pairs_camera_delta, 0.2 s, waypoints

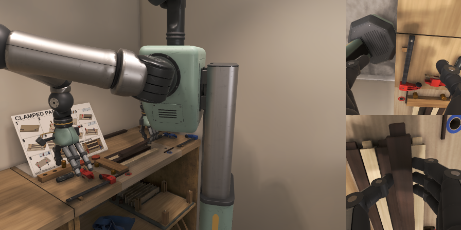R -138 137 1393, 3 96 28, 80 14 -58, 22, tips 0 -21 144, 23 18 146, 0 19 146, -23 19 146. L -373 180 867, -1 97 24, -81 -15 57, 99, tips 0 59 145, 23 -102 129, 0 -58 146, -23 -102 129. Base. Camera 1413, 1 -97 -24

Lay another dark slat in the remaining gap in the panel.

R: position x=+0 y=+9 z=+4 rotation rx=-0.5 ry=+0.7 rz=-0.9 grip=-15 thumb thumb_x=+0 thumb_y=+25 thumb_z=-11 index index_x=+0 index_y=-15 index_z=-5 middle middle_x=+0 middle_y=-14 middle_z=-5 ring ring_x=+0 ring_y=-13 ring_z=-5 | L: grip=+1 thumb thumb_x=+0 thumb_y=+0 thumb_z=+0 index index_x=+0 index_y=+0 index_z=+0 middle middle_x=+0 middle_y=+0 middle_z=+0 ring ring_x=+0 ring_y=+0 ring_z=+0 | base forward=+0 left=+0 turn_left=+0.0
